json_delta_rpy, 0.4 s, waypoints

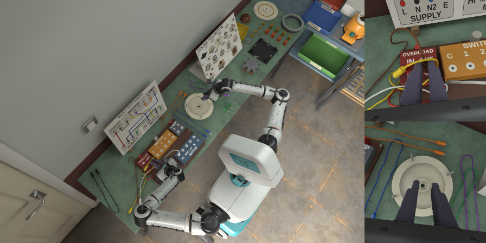R 521 -378 170, 41 11 -91, 26 -97 0, 23. L 512 129 82, 75 0 -66, 0 -100 0, 11. Base. Camera 138 430 1825, 21 -33 -92, -77 -63 5

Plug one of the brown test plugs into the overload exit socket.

{"right": {"position": {"x": 0.5, "y": 0.0, "z": -0.3}}, "left": {"position": {"x": 0.7, "y": -1.5, "z": -4.7}, "rotation": {"roll": -0.1, "pitch": 0.1, "yaw": -0.1}, "grip": 0.00}}
